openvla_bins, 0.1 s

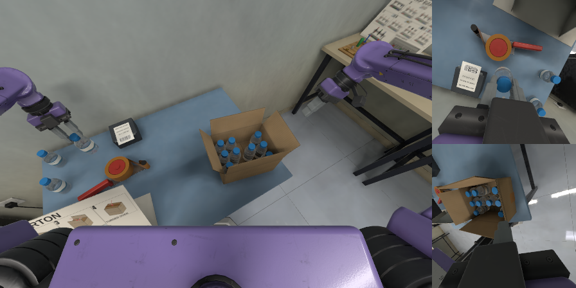R 335 -119 603, -46 55 70, 85 3 53, 0. L -534 -30 613, 15 65 75, -79 53 -30, 30. Base. Head 0 60. Camera 756, 0 -50 -87

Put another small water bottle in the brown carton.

128 128 128 128 128 128 0 145 122 116 128 129 130 48 128 128 128 128 128
